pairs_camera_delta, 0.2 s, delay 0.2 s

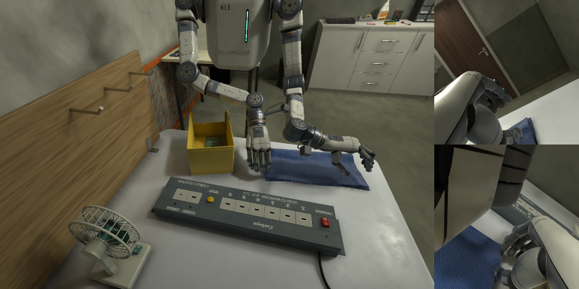R 163 73 721, 15 90 41, -10 43 -90, 24, tips 15 27 124, 21 67 125, 4 66 125, -12 67 122, -28 69 109. L 425 77 644, 56 79 27, -77 37 51, 41, tips 15 -19 124, 21 -75 126, 4 -74 125, -13 -71 122, -28 -75 110. Camera 1259, -3 -78 -62

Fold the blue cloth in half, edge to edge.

R: position x=+0 y=+0 z=+0 grip=+1 thumb thumb_x=+0 thumb_y=+0 thumb_z=+0 index index_x=+0 index_y=+0 index_z=+0 middle middle_x=+0 middle_y=+1 middle_z=+0 ring ring_x=+0 ring_y=+0 ring_z=+0 little little_x=+0 little_y=+0 little_z=+0 | L: position x=+2 y=-2 z=-1 rotation rx=+0.2 ry=+0.6 rz=+1.7 grip=+1 thumb thumb_x=-1 thumb_y=+0 thumb_z=+0 index index_x=+0 index_y=+0 index_z=-1 middle middle_x=+0 middle_y=-1 middle_z=+0 ring ring_x=+0 ring_y=-4 ring_z=+0 little little_x=+0 little_y=-2 little_z=-1
